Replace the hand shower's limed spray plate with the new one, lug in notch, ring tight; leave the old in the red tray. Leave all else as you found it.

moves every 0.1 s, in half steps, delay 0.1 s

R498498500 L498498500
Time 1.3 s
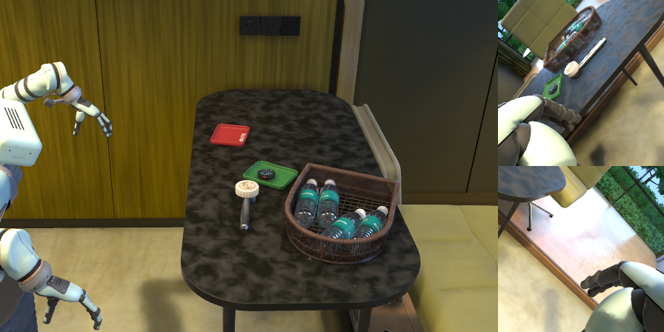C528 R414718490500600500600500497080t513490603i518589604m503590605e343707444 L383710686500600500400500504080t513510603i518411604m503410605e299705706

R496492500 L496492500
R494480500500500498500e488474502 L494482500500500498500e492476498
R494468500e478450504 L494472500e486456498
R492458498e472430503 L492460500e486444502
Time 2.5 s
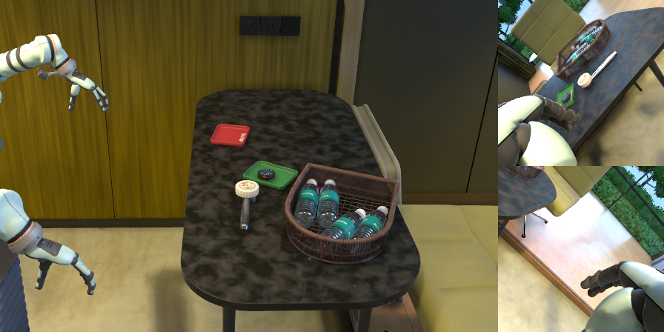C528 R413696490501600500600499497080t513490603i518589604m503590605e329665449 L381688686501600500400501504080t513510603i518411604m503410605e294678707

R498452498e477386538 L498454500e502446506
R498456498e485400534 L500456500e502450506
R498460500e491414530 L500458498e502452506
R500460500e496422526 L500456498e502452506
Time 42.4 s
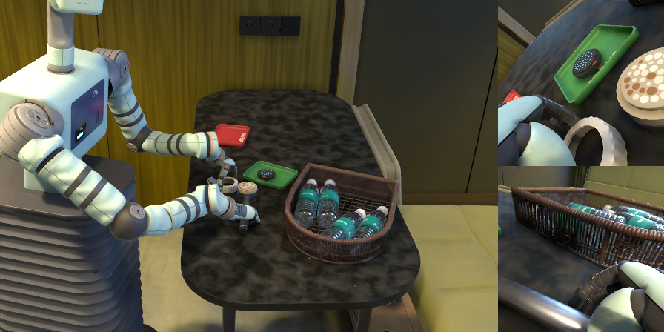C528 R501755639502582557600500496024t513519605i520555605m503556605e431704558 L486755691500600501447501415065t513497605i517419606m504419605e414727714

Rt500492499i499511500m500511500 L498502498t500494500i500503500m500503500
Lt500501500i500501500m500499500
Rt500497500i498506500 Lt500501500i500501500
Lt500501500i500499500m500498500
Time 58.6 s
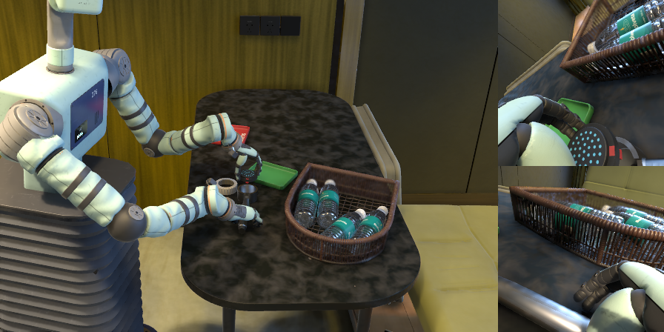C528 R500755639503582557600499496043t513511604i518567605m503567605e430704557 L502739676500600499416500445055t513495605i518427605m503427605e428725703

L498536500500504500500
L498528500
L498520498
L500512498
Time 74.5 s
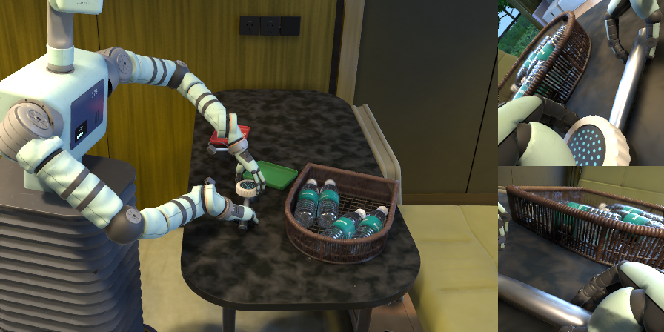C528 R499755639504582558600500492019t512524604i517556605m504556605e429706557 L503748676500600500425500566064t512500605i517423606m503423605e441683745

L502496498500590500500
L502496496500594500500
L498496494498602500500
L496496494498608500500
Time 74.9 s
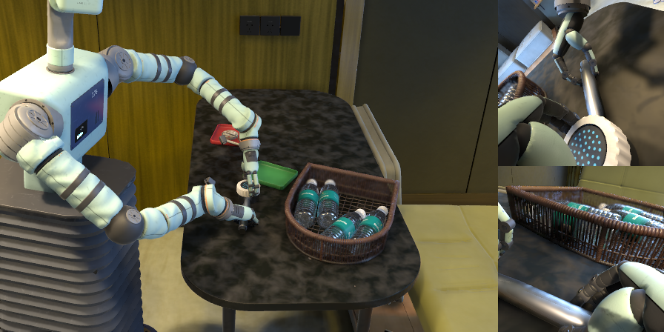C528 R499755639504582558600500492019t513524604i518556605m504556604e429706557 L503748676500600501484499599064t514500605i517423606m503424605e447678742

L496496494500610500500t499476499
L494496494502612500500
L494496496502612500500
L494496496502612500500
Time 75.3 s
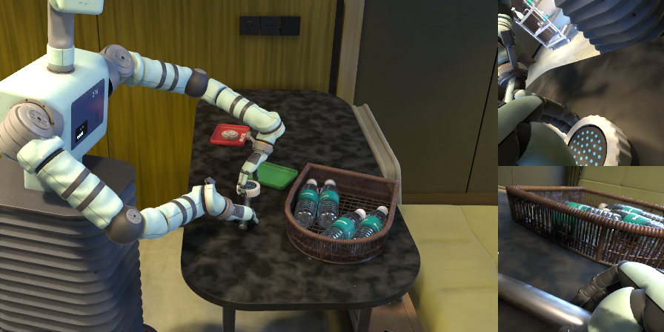C528 R499756639504582557600500492019t513524604i518556605m504556604e429706557 L503748675500600499562500579064t513500605i518423606m503424605e458684729

L494496496502612500500
L496496498502606500500
L496496498502598500500t499479500i500514500m501507500
L496494498504576498500t499491501i500506500m500503500
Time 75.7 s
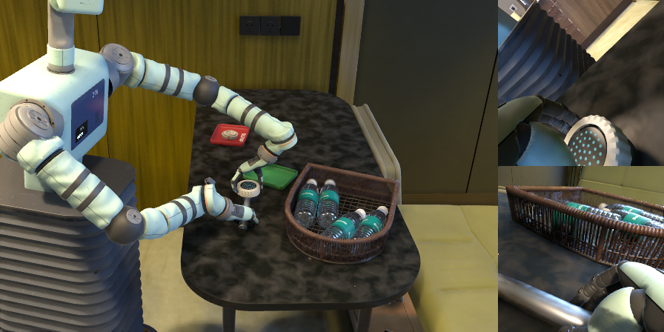C528 R499756639504582558600500492019t512524604i517556605m504556604e429706557 L502748675499600499600501502064t513500605i518423606m503424605e468683710

L496496498504552498500t500501500i499500500m499500500
L496496498502530500500t500501500i499499500m500499500
Lt500501500i500498500m500498500
L498496498t499501500i500498500m500497500
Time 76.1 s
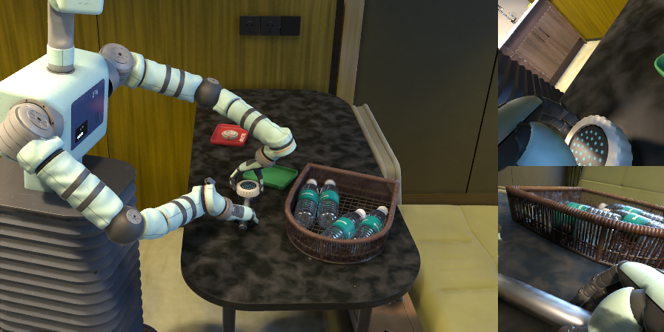C528 R499755639504582558600500492019t512524604i517556605m504556604e429706557 L502748675499600500597501477068t515503605i518421606m503423605e469683707

Lt499504500i500495501m500495500
Lt499506499i500493500m500491500
Lt499504499
L498496500t499500500i500499500m501496500
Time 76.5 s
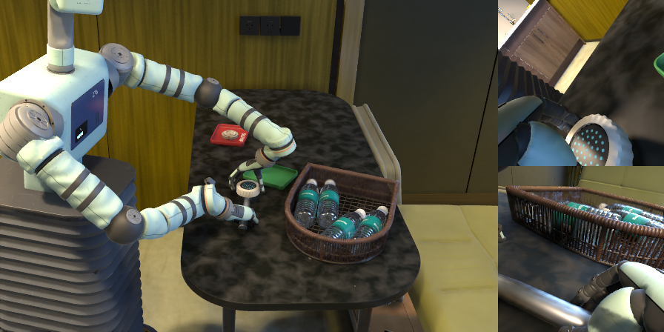C528 R499755639504582558600500492019t512524604i518556605m504556604e429706557 L502748675499600500597501477080t513508604i518414605m503416605e469683707

L500480502500488500500t500502499i500497499m501496500
L502460504500470500500
L502466504500442498500
L500484502500416500500
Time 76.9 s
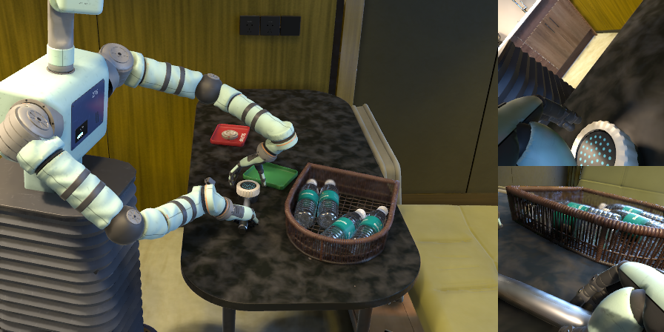C528 R499755639504582558600500492019t512524604i518556605m504556604e429706558 L503743676500600500600500501080t513510603i518411604m504411605e469680712

L498496500500402500500
L498498500500396500500e469500563
L498496500500392500500
L498498500498392500500
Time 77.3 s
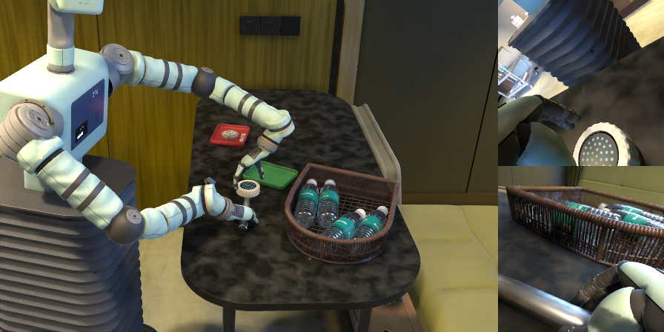C528 R499755639504582558600500492019t512524604i518556605m504556604e429706557 L503743676500600501578500563080t513510603i518411604m504411605e464680721

L498498500498392500500
L498498500498392500500
L498498500500392498500
L498498500500392498500e461460551
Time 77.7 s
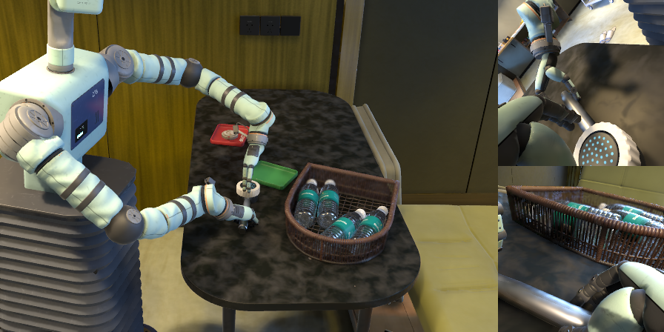C528 R499755639504582557600500492019t512524604i518556605m504556604e429706557 L503743676499600501507499600080t513510603i518411604m504410605e453678737

L498496498500400498500
L496496498498412498500
L494498496498416500500e476516516
L494498496498408500500
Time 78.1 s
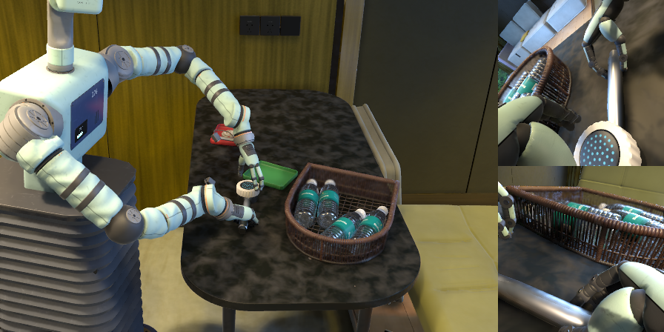C528 R499755639504582558600500492019t512524604i518556605m504556604e429706558 L503743676499600501439499579080t513510603i518411604m504410605e446670746

L500496500500398498500
L502494500500394496500
L502496500502392498500
L500496498502390498500
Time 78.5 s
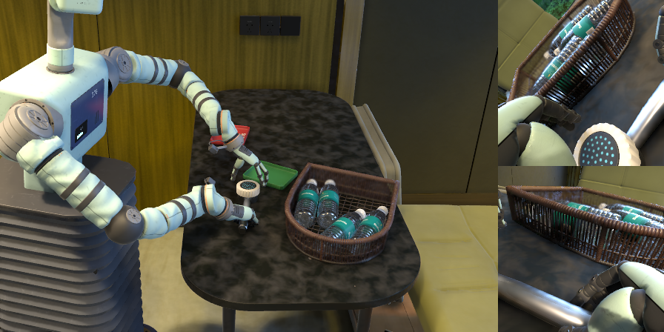C528 R499755639504582557600500492019t512524604i518556605m504556604e429706557 L503743676499600499401499515080t513510603i518411604m504410605e442682744

L498496498502392498500
L498496498502406500500
L498502498504424500500t499492502i500503501m500503500
L498522500504446500500t499490501i500505501m500505500
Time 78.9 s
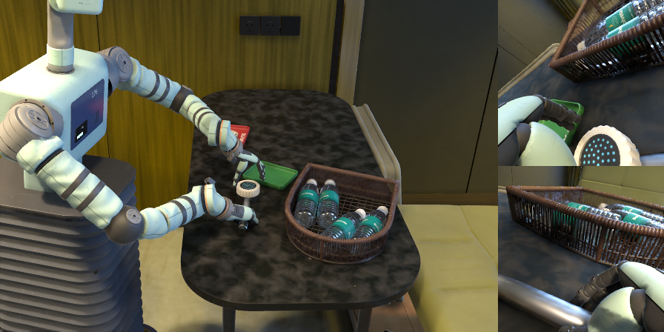C528 R499755639504582558600500492019t512524604i518556605m504556604e429706558 L503743676501600499421500439080t513509603i518412604m504411605e446702727

L496536500502466500500
Rt501520493m500494499 L496524498502484500500t500495500i500505500m500505500
Lt500501500i500505500m500505500
Li500505500m500505500
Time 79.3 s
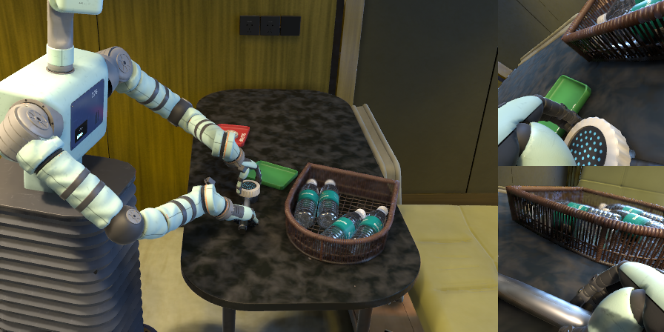C528 R499755639504582558600500492019t512524604i518556605m504556605e429706558 L503748676501600500432500427071t512502604i518419605m504418605e446707722

L498498500i500505500m500505500
L498498500500506500500i500505500m500505500
L498498498500524500500i500499500m500505500
L498496498500546500500m500505500
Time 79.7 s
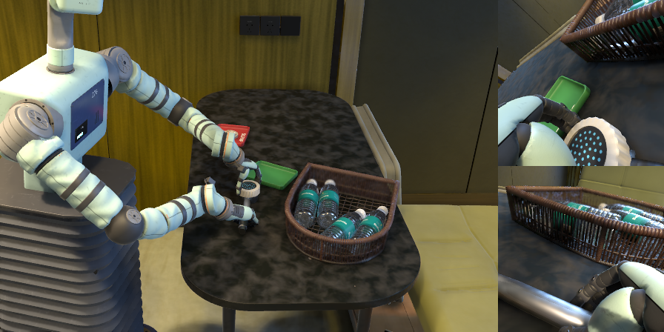C528 R499755639504582558600500492019t512524604i517556605m504556605e429706558 L503748676501600500426500433069t513504604i518422605m504423605e446705724

L498496498500570500500t500492501i500504500m500501500
L500498500500588502500t500482501i500512500m500504499
L500496500500598502500t501473500i500517500m500508499e493422570
L500496500500600500500t501472500i499517500m500509499
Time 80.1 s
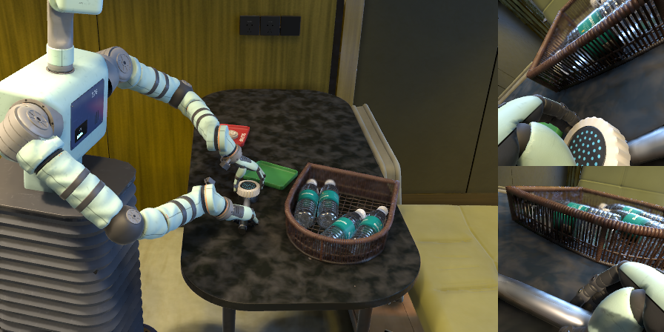C528 R499755639504582558600500492019t512524604i517556605m504556605e429706557 L503749676500600500402500479065t513502604i518424605m503424605e445696734

L500496498498592500500t500472499i499518499m500510499
L498496500498584500500
L498498500498580500500
L498498498500576502500
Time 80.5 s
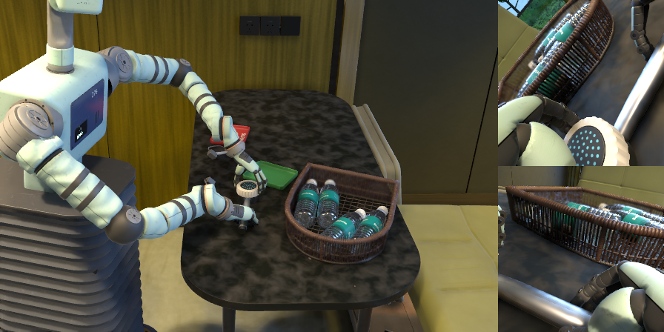C528 R499755639504582557600500492019t512524604i517556605m504556605e429706558 L503749676500600500411500545064t513501605i518424605m503424605e443681744

L500498500500574502500
L500498500500572500500
L502496502500574500500
L502496500500578502500
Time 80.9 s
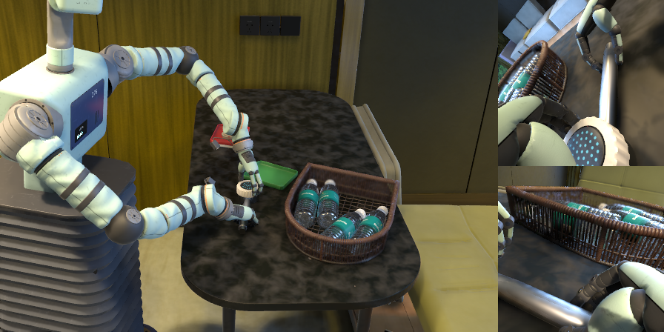C528 R499755639504582558600500492019t512524604i517556605m504556605e429706558 L503749676500600501449499586064t513500605i518423605m503424605e449670744

L500496498498586502500
L496496496498596502500
L496496496500602502500
L496496496500602502500
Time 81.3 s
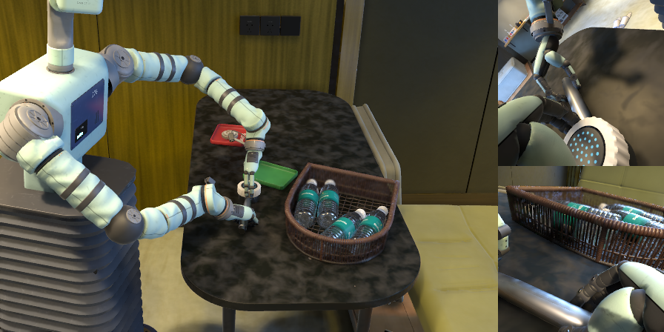C528 R499755639504582557600500492019t513524604i517556605m504556605e429706558 L503749676500600500514500599064t513500605i518423605m503424605e453676738

L496496496500602500500t499474498m501510499e551514423
L496496496500604500500
L496496496502606502500
L496496496502604502500
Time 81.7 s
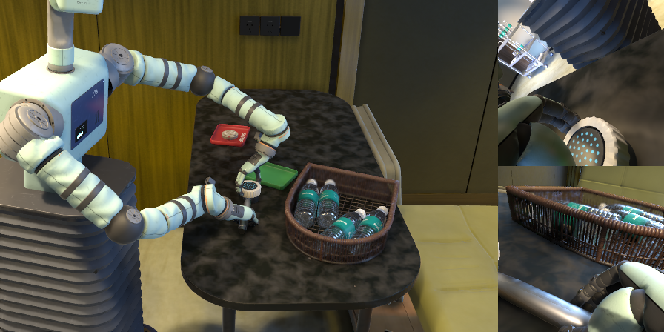C528 R499755639504582557600500492019t513524604i517556605m504556605e429706558 L503749676500600499579500561064t513501604i518424605m503424605e463680723

L496496496502598500500
L496494496502592500500t499475500i499516500m501509500
L496494496502574500500t499489501i499507500m500504500
L496496496500550500500t500501500i500499500m499500500
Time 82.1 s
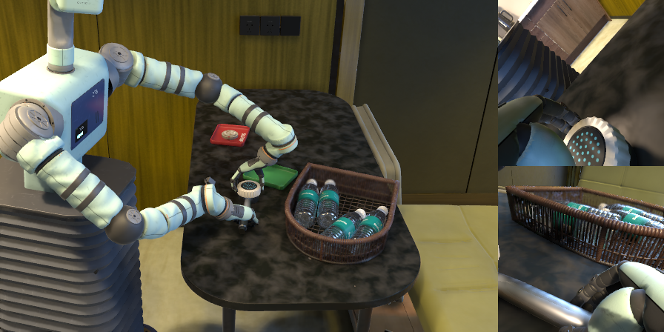C528 R499755639504582558600500492019t512524604i517556605m504556605e429706557 L503749676500600500600500495064t513501604i518424605m504424605e469680710

L498496496500528500500m500499500
Lt499501500i500498500m500498500
Lt499502500i500498500m500498500
L496496498t498503500i500497500m500496500
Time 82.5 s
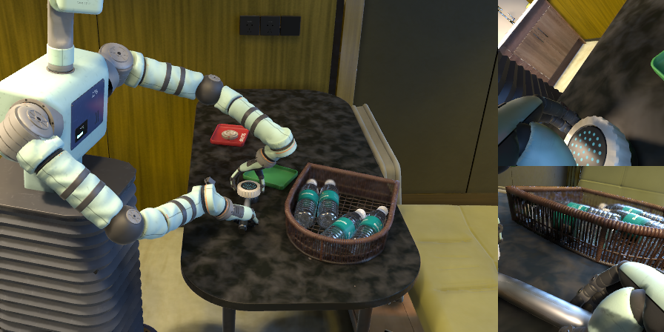C528 R499755639504582558600500492019t512524604i517556605m504556605e429706558 L503749675500600500597500477070t514504604i518421605m503422605e470680707

Lt499506499i500491500m500491500
Lt499504500
Li499496500
Lt500499501i499501501m500499500
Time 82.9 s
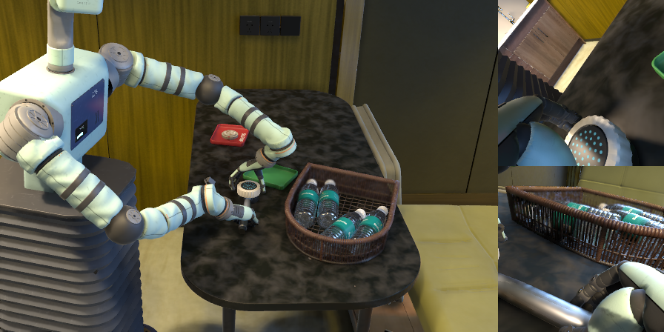C528 R499755639504582558600500492019t512524604i517556605m504556605e429706558 L503749675500600500597500477080t513509604i518412605m503414605e470680707

L500480500500490500500t500501500i500498500m500497500
L502460502500472500500i500498499
L502464502500446500500
L500484502500418500500e491488536
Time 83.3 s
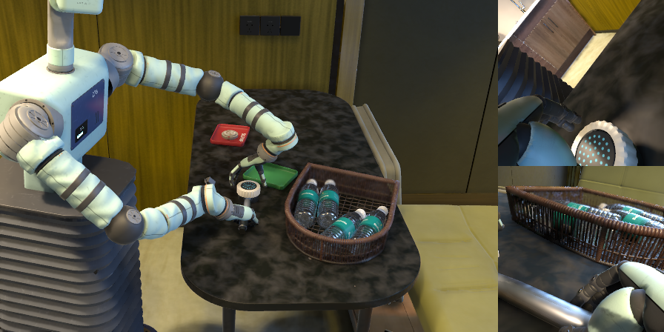C528 R499755639504582558600500492019t512524604i517556605m504556605e429706558 L503744676500600500600500493080t512510603i518412604m503411605e470678709

L498496502500402500500e481494552
L498498500500394500500
L498498500500392500500
L498498500498392500500
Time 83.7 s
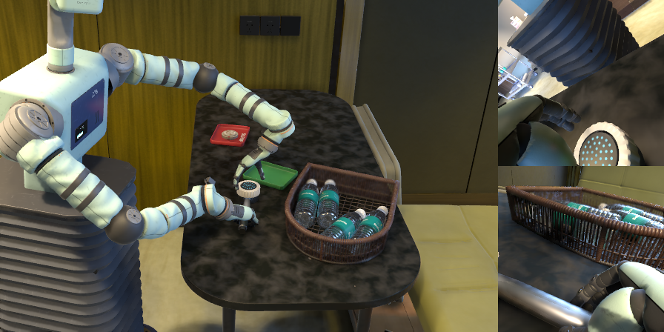C528 R499755639504582557600500492019t512524604i517556605m504556605e429706558 L503743676500600501578500562080t512510603i518411604m503410605e466676721

L498496500498390500500e451486577
L498496500500390500500
L498498500500392498500
L498498500500392498500
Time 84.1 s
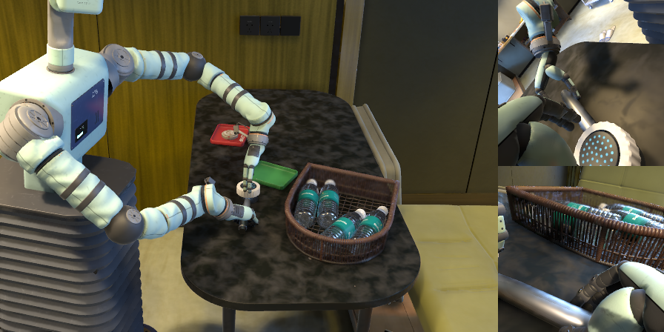C528 R499755639504582557600500492019t512524604i517556605m504556605e429706557 L503743676499600501497499600080t512510603i518411604m503410605e453671740

L498498500498402498500
L496496498498420498500
L494496496498432500500
L494498494498428500500e478538512
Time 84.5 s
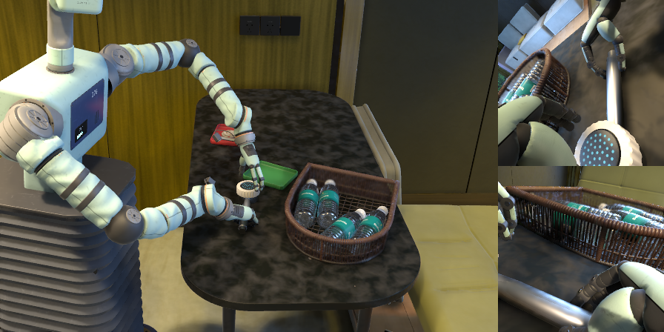C528 R499755639504582558600500492019t512524604i517556605m504556605e429706557 L503743676499600501442499582080t512510603i518411604m503410605e450664744

L498498496500412500500
L502496502500400498500e482574494
L502494500500394496500
L500496500502396496500
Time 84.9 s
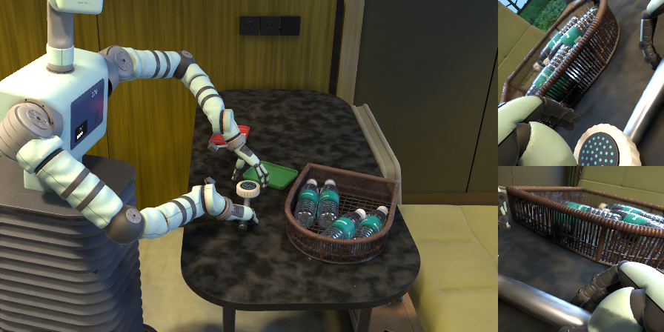C528 R499755639504582557600500492019t512524604i517556605m504556605e429706557 L503743676499600499404499528080t512510603i518411604m503410605e445675745

L500496498502408498500
L498504498502426500500t500492501i500509501m500504500
L498526500502448500500t500491501m500505500
L498534500502470500500t500492501i500508501e507534470
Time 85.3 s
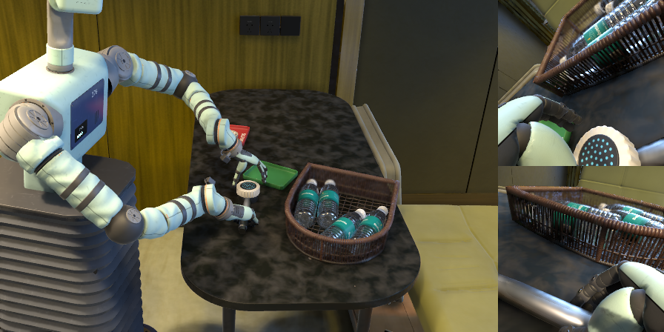C528 R499755639504582558600500492019t512524604i517556605m504556605e429706558 L503744676500600499406500466079t513506604i518416605m503412605e448688736

L496520500502486500500i500506500m500505500e506514484
Lt501500500i500506500m500505500
L498498500502500500500i500505500m500505500
Li500500501m500505500
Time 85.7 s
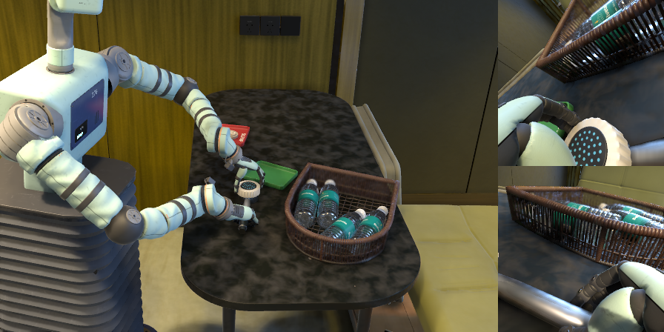C528 R499755639504582557600500492019t512524604i517556605m504556605e429706558 L503748676500600500410500457070t513504604i518423605m503419605e449693733

L498498498i500499500m500505500
L498498498500510500500m500505500
L500498498500530500500m500505500
L500498498500554500500t500487502i500506501m500503500
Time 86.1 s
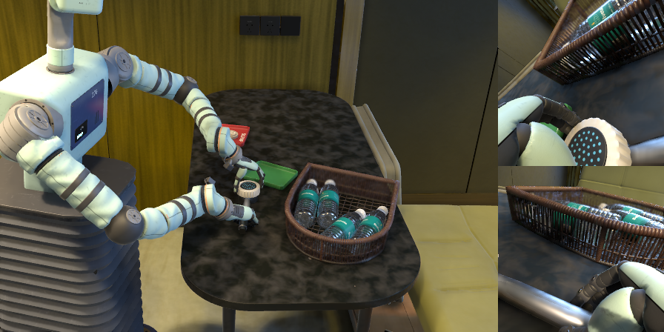C528 R499755639504582558600500492019t512524604i517556605m504556605e429706558 L503749676500600500407500463069t513504604i518422605m503423605e449692733

L498498498500578500500t500472500i500515500m501507499
L498498498500590500500t501460496i499523499m501511499
L498498498500590500500i499524498m501513498
L498498498498586500500t502462495i499525498m501514498
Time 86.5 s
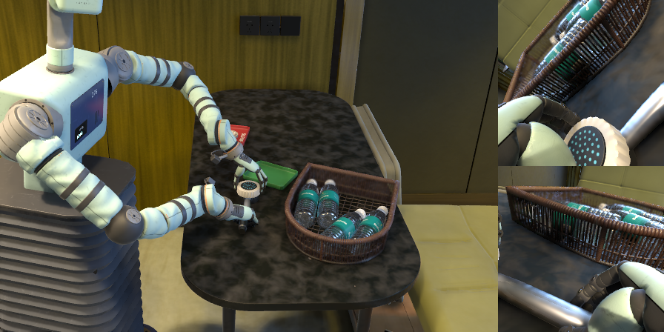C528 R499755639504582557600500492019t512524604i517556605m504556605e429706558 L503749676500600500402500520064t513500605i518423605m503423605e446683741

L498498496498578502500t502463495
L498498496500572502500e526444494
L498498496500568500500
L498498498500564500500
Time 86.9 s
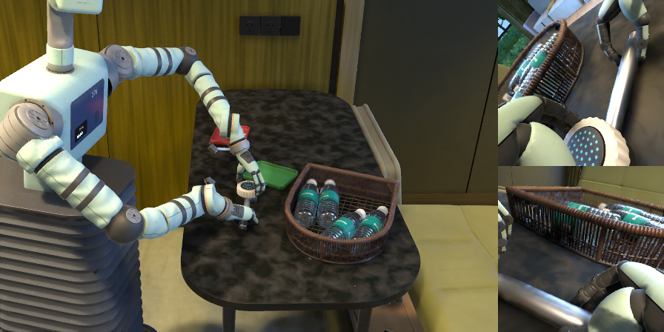C528 R499755639504582557600500492019t512524604i517556605m504556605e429706557 L503749675500600500430500571063t512500605i518424605m503424605e448671744

L500498500500562500500e516496486
Rm500494498 L500498498500566500500
L496498496500576502500
L496498496500584502500
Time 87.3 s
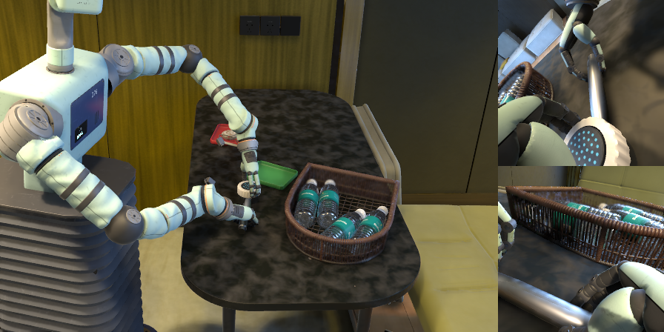C528 R499755639504582558600500492019t512524604i517556605m504556605e429706558 L503749675500600500471500596063t513500605i518424606m503424605e452668741

L494498496500582500500
L494496496500572500500
L496496496500558500500
L496496496500544500500
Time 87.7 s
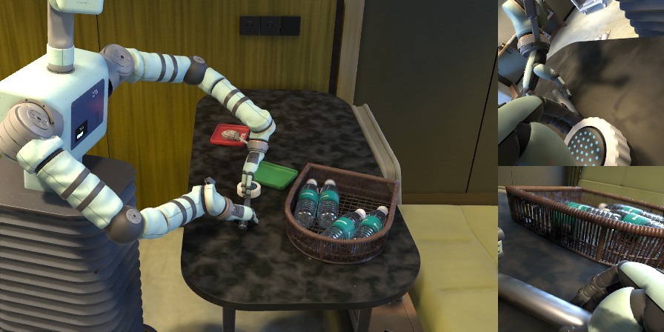C528 R499755639504582558600500492019t512524604i517556605m504556605e429706557 L503749675500600499527501596063t513500605i518424606m503424605e456676735

L496496496502528500500
L496496496502514500500
hold
hold
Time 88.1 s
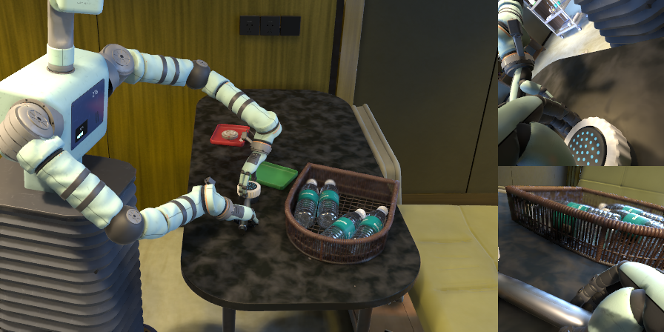C528 R499755639504582558600500492019t512524604i517556605m504556605e429706557 L503749675500600500543500590063t514501605i518424606m503424605e459677731

L496498496502544500500
L494498496502586500500
L496498496500580502500e537504435
L496496498502556500500
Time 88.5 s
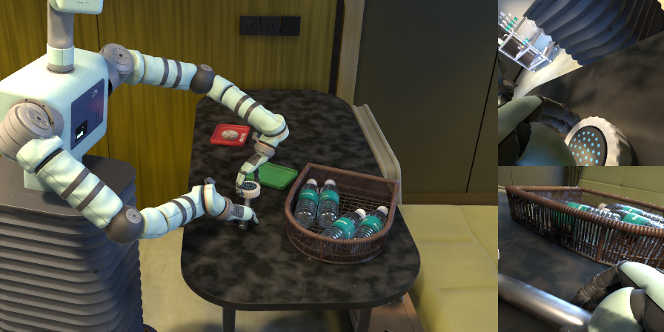C528 R499755639504582557600500492019t512524604i517556605m504556605e429706557 L503749675500600499574501567063t516501605i518424606m503425605e463679724

L496496498502532500500t497462495i499524498m501512499
hold
Lt493462495
hold
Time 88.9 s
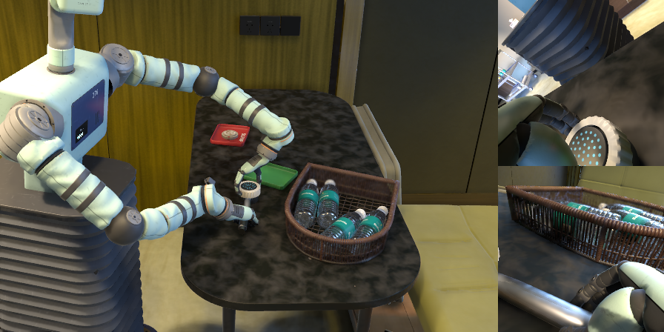C528 R499755639504582557600500492019t512524604i517556605m504556605e429706557 L503749675500600499585501553063t518501605i517424606m502425605e466678719

L496498498502508500500
L494498500502530500500t492462495
L494498500502550500500
L494498498502544500500t491462495i501524498
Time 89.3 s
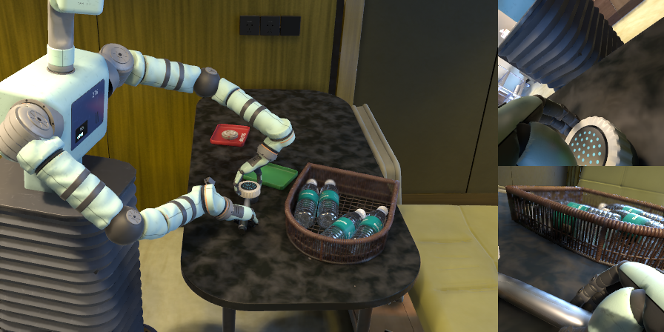C528 R499755639504582557600500492019t512524604i517556605m504556605e429706557 L503749675500600499591501541063t518501605i516424605m502425605e467678717

L494496498502528500500t489462494m503512498
L494498500502516500500
L494498500t486461494
hold
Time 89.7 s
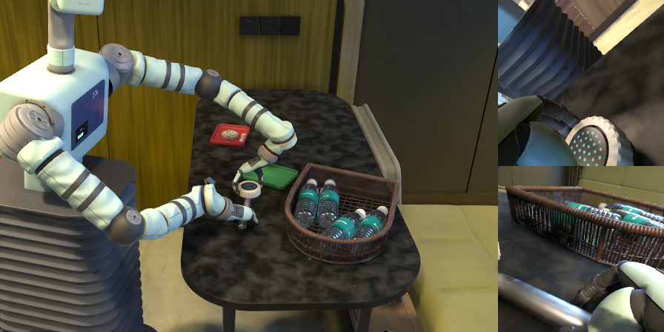C528 R499755639504582557600500492019t512524604i517556605m504556604e429706557 L503749675500600500596500528063t519501605i516424606m502426605e469679713

Lt484461494
Rt501516495i500491498m500496499 Lt490469497i501518499m503508499
Rt500505499i500497500m500499500 L494498500502504500500t495490501i501506501m501503500
Rt500499500i500501500m500501500 L494498500502500500500t500501500i500499500m500499500
Rt500499500i500501500m500502500 Lt500501500i500499500m500499500
Rt500499500i500502500m500503500 Lt500501500i500498500m500498500
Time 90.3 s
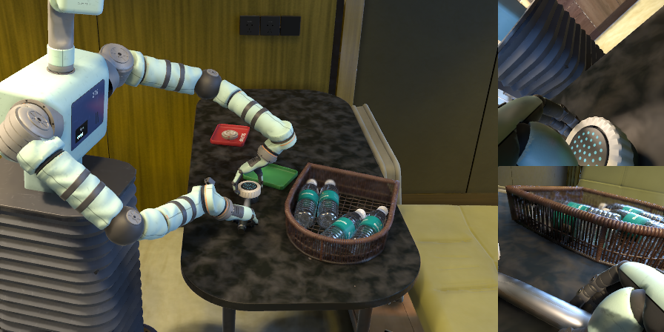C528 R499756639504582558600500492022t512521605i517557605m504556604e429706557 L503749675500600500596500530066t520504604i516423606m501425605e468679714

Rt500499500i500503500m500504501 Lt499501500i500498500m500497500
R498498500t500494500i500506500m500508501 L496496500t498504500i500494500m500492500
R498492496t500489499i500509500m500514501 L496490498t494507499i501492500m501488500
R498486490t500491499i500506500m499515501 L498484498t494505499i501493499m502491500
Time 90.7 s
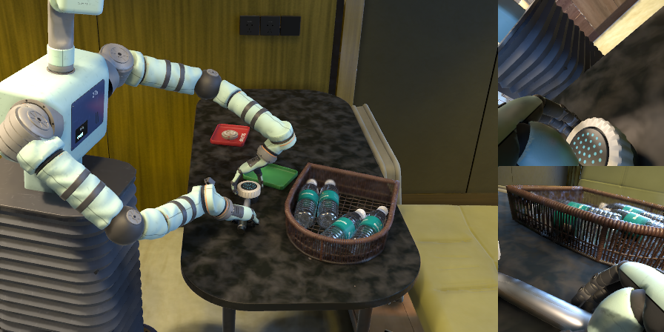C528 R499756639504582557600500492030t512518605i518561605m504560604e429706557 L502749675500600500596500528076t519507604i516418606m501419606e468679714

R496474482t500496500i500504500m499507501 L498472500t495501499i501496499
R494460474m500499500e507480468 L496460500t497498501
R489450470e505476460 L494450502i501499500
R483444468t500497500i500503500m501500500e501478456 L492446508t499500500
